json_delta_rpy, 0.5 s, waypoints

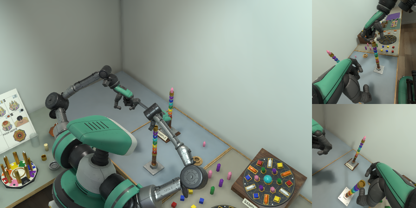R 452 2 1075, -4 19 -98, 99 17 -1, 22, tips 17 21 107, 17 73 107, 7 44 74, -10 40 66, -21 39 60. L 420 197 1066, -23 -22 -95, -69 72 0, 24, tips 16 -19 106, 17 -74 107, 6 -43 74, -10 -40 66, -21 -39 59. Base. Camera -437 -871 2257, 55 54 -64, 72 -69 4

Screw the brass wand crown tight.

{"right": {"position": {"x": -0.1, "y": -0.3, "z": -5.6}, "rotation": {"roll": 0.4, "pitch": -0.2, "yaw": 32.7}, "thumb": {"thumb_x": 0.0, "thumb_y": 0.1, "thumb_z": 0.0}, "index": {"index_x": -0.1, "index_y": -0.6, "index_z": 0.0}, "middle": {"middle_x": 0.0, "middle_y": 0.0, "middle_z": 0.1}, "ring": {"ring_x": -0.1, "ring_y": 0.0, "ring_z": -0.2}, "little": {"little_x": -0.2, "little_y": 0.5, "little_z": -0.3}}, "left": {"position": {"x": 0.1, "y": 0.0, "z": 0.0}, "thumb": {"thumb_x": 0.0, "thumb_y": -0.1, "thumb_z": 0.0}, "index": {"index_x": -0.5, "index_y": 0.3, "index_z": -0.2}, "middle": {"middle_x": 0.0, "middle_y": -0.8, "middle_z": -0.6}, "ring": {"ring_x": -0.1, "ring_y": -0.6, "ring_z": -0.8}, "little": {"little_x": 0.2, "little_y": -0.2, "little_z": -0.5}}, "base": {"forward": -0.1, "left": 0.0, "turn_left": 0.0}}
